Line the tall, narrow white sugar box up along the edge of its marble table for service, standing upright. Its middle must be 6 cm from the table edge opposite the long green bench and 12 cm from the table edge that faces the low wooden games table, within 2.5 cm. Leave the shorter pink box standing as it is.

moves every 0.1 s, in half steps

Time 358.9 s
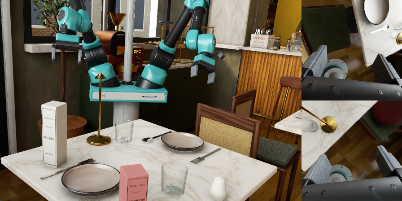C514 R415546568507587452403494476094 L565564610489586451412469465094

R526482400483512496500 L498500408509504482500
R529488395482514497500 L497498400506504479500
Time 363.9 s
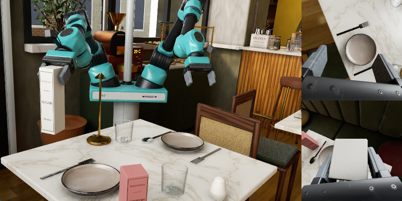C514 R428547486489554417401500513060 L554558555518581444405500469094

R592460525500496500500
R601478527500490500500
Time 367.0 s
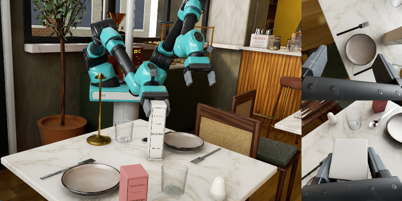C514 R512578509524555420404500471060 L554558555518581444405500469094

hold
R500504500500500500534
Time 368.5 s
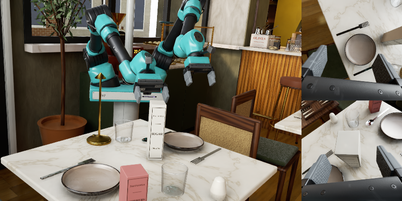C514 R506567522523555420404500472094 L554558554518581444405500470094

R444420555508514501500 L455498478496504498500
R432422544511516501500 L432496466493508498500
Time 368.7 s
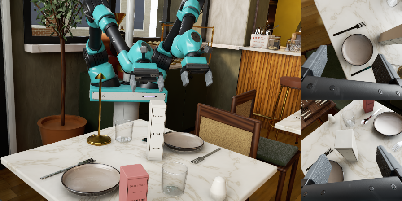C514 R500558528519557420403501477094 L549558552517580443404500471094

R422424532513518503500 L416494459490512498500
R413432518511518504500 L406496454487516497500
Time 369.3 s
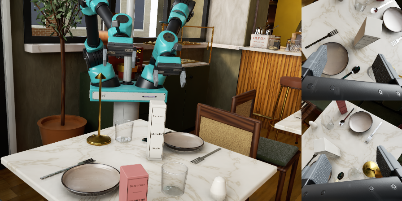C514 R471539530504566425400501495094 L519557536509572431401500488094

R462490485 L443518448492510499500
R484496493501502502500 L468520459494506500500
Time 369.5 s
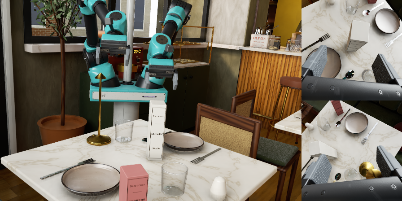C514 R467538529503567426400500496094 L512559530506569428400500492094

L489514475
L498508488
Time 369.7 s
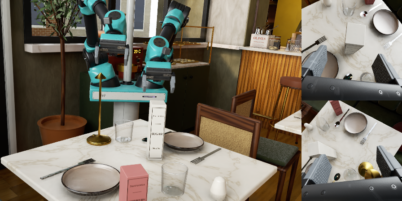C514 R466537528503567426400500496094 L510561527505569427400500493094

hold
hold
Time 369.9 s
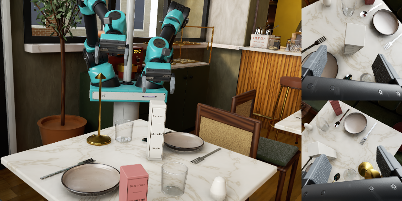C514 R466537528503567426400500497094 L510561527505569427400500493094

hold
L499508493498500501479
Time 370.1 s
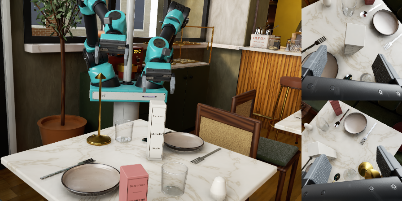C514 R466537529503567426400500497094 L510561527505568427400500493094

L497520481497500500500
L499534467494500500500
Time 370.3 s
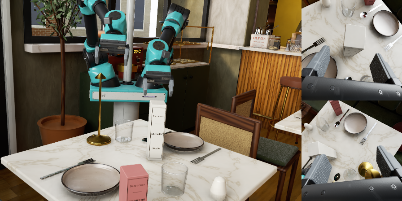C514 R466537529503567426400500497094 L510564524505567426400500493080

L500542456492498499500
L504544449492498499500
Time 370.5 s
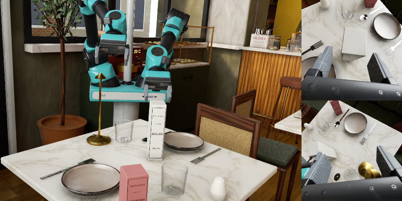C514 R466537529502567426400500497094 L510569519506565424400500492073

L504542449493498501500
L504536458
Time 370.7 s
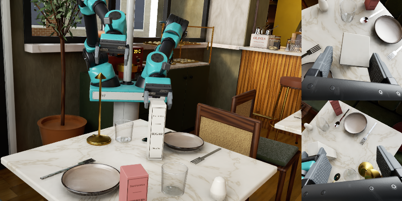C514 R467537529502567426400500497094 L510574513506564423400500491073

L501528467
L502518475499500498500
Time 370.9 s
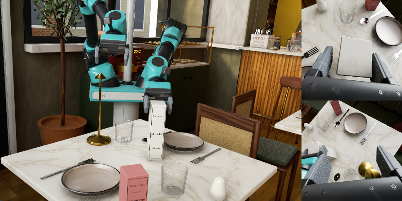C514 R467537528502567426400500497094 L511577510506563423400500491073

L502514480
L501508489
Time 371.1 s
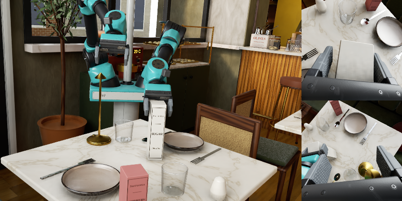C514 R467537528502567426400500497094 L511578508507563423400500491073

hold
L500500500
hold
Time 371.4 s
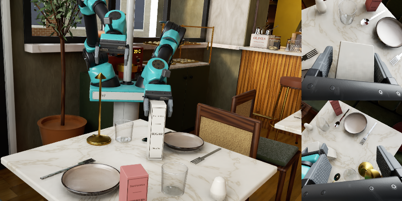C514 R466537528503567426400500497094 L511578508507563423400500491073

L500502500500500500479
hold
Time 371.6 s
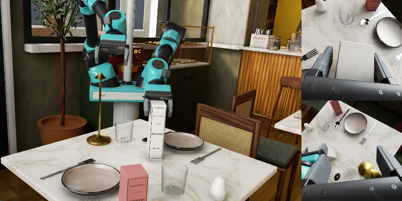C514 R466537528503567426400500497094 L511578508507563423400500491068

L500500500
hold
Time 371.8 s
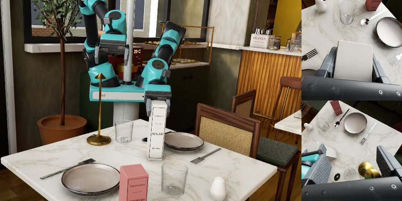C514 R466537529503567426400500497094 L511578508507563423400500491054

hold
hold
L502484499500500500496
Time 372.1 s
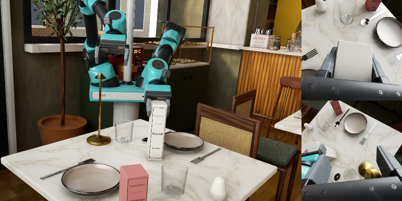C514 R466537528503567426400500497094 L511578508507563423400500491053

L504466499
L514444501500496500500
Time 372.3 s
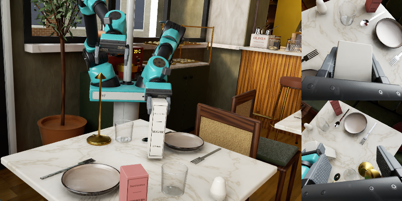C514 R466537529503567426400500497094 L511575508507563423400500491053

L531430503500492500500
L555430503500486500506
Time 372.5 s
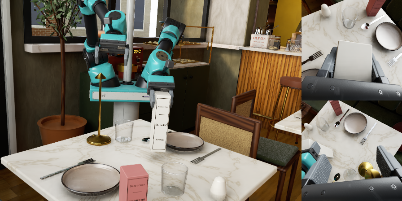C514 R466537528503567426400500497094 L514568508509563423401500489053

L580440506500478500500
L595460507500472500500
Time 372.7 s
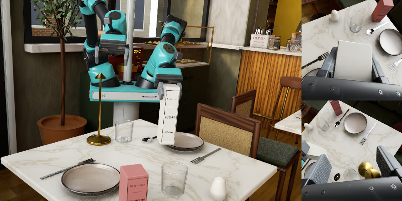C514 R467537528503567426400500497094 L523561509515563424402500481052

L602474506499470498500
L607488506499468498500
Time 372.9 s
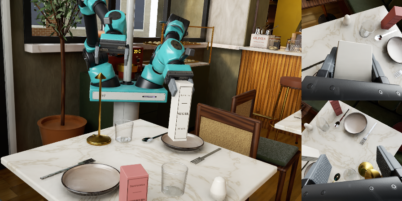C514 R466537528503567426400500497094 L534558510524563426405500470052

L610494510500466500500
L607504509500464500500
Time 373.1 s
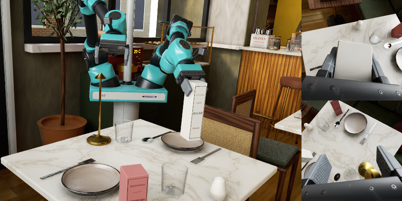C514 R466537529503567426400500497094 L546557510533563430409500458052

L606508508500464500500
L604514509500468500500
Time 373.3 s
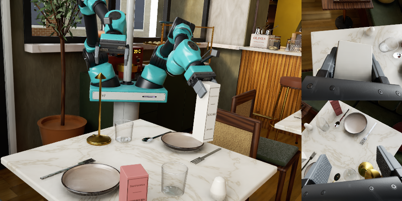C514 R466537528503567426400500497094 L558558511542563435416500446052

L604516509500468500500
L603522508500470500500
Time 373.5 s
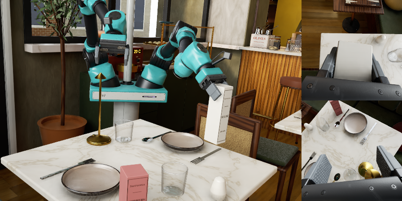C514 R467537529503567426400500497094 L570560512550563441423500436052

L597526507499476498500
L595530507499482498500
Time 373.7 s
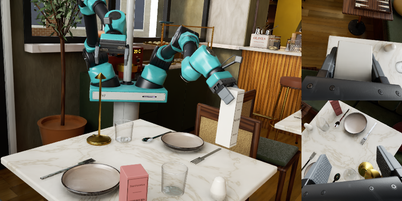C514 R467537528503567426400500497094 L581563513555563445430500429052

L580530506500490500500
L554532505500494500500
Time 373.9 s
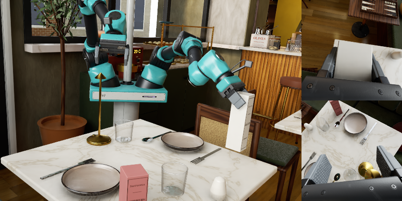C514 R467537528503567426400500497094 L590567514557563448433500426052

L531526503
L511516501
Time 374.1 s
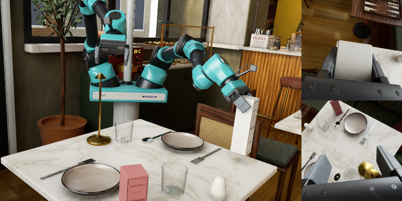C514 R466537528503567426400500497094 L594570514558563448434500425052

hold
hold
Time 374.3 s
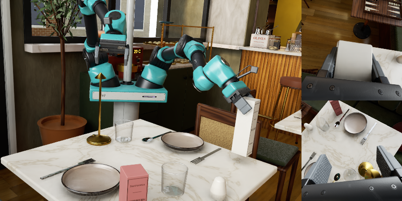C514 R466537528503567426400500497094 L594571514558563448434500425052

hold
L500504500
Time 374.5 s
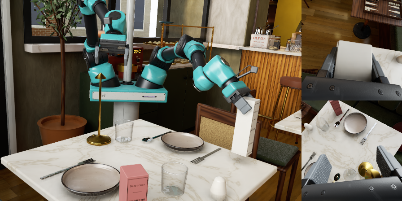C514 R466537528502567426400500497094 L594571514558563448434500425052

L500512500
L498522501
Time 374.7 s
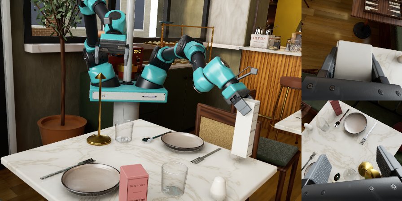C514 R466537528503567426400500497094 L594572514558563448434500425052

L498526501
L501524502
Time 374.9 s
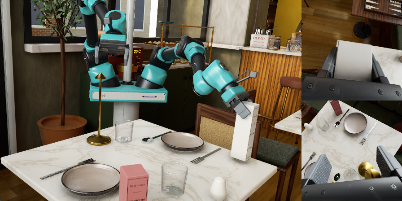C514 R466537528503567426400500497094 L594576514558563448434500425052

L500516500
L498512501
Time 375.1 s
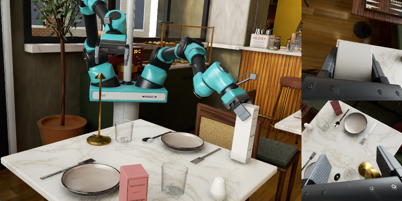C514 R466537528503567426400500497094 L594577514558563448434500425052

L498510501
L500506500
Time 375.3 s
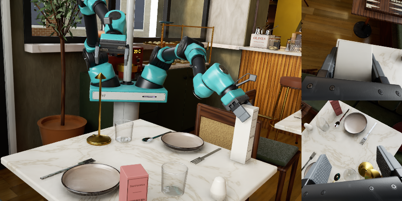C514 R466537529503567426400500497094 L594578514558563448434500425052

hold
hold
hold
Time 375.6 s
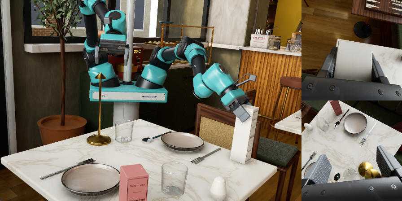C514 R467537529503567426400500497094 L594578514558563448434500425052

L500504500500500500540
L500504500500500500540
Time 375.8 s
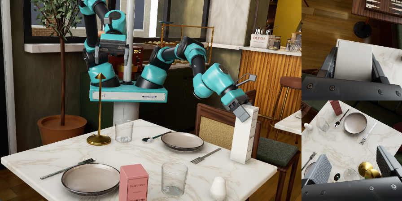C514 R466537529503567426400500497094 L594578514558563448434500425058

L500504500500500500540
L500500500500500500532
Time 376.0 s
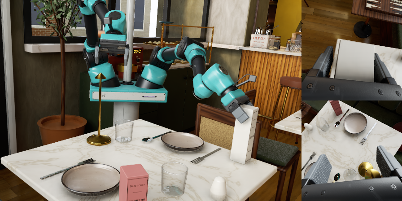C514 R467537528503567426400500497094 L594579514558563448434500425076

hold
hold
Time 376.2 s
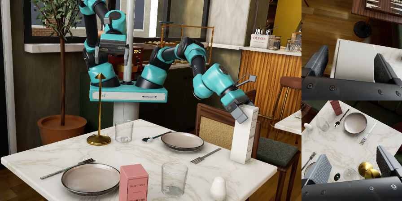C514 R467537528503567426400500497094 L594579514558563448434500425093

hold
hold
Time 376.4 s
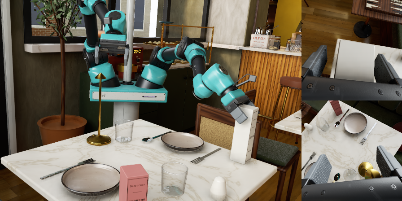C514 R467537528503567426400500497094 L594579514558563448434500425094

L495494504
L488486510
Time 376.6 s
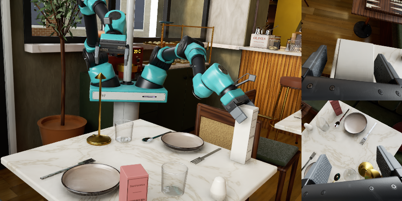C514 R466537529503567426400500497094 L593578515558563448434500425094

L477472519
L469458529
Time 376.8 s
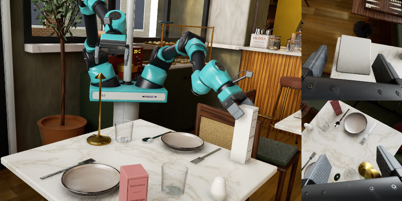C514 R466537528503567426400500497094 L590574517558563448434500425094

L463446534
L461442535
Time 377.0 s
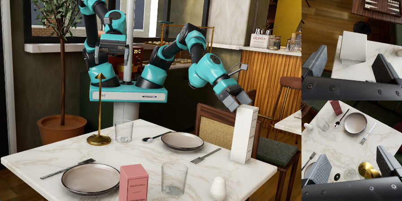C514 R466537528503567426400500497094 L586568521558563448434500425094

L463440534
L466440531
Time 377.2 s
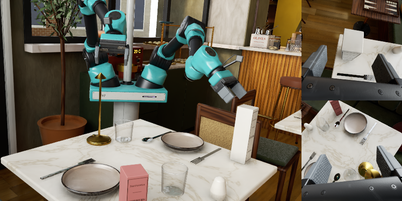C514 R466537528503567426400500497094 L582561525558563448434500425094

L472448526
L479460518
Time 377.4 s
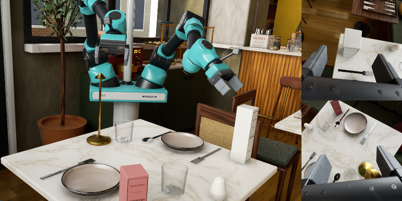C514 R466537528503567426400500497094 L579556528558563448434500425094

L489478509
L495492504
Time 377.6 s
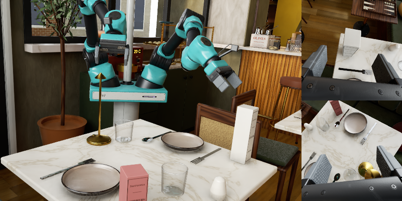C514 R466537528503567426400500497094 L578554528558563448434500425094

L498498501
hold
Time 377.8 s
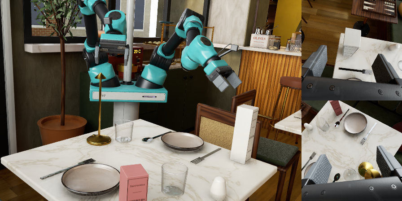C514 R466537529503567426400500497094 L578554529558563448434500425094

hold
hold
